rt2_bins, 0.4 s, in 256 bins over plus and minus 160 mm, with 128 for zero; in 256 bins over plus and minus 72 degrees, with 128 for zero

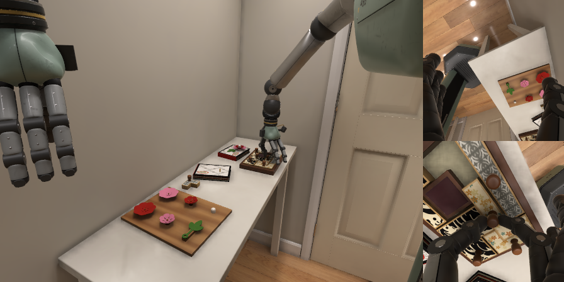R 302 -615 52, -1 1 -100, -78 63 2, 11, tips 0 -16 144, 23 80 143, 0 13 147, -23 81 143. L 540 209 352, 0 -1 -100, 77 -64 0, 126, tips 0 76 145, 23 -74 147, 0 -74 147, -23 -74 147. Base. Camera 230 418 462, 31 -90 -32, -95 -32 0

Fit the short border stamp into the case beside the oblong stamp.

0 128 128 126 128 128 128 255 128 123 130 128 128 128 128 134 130 128 128 128 128 128 128 128 128 128 0 128 128 128 128 128 128 128 128 128 128 128 128 128 128 128
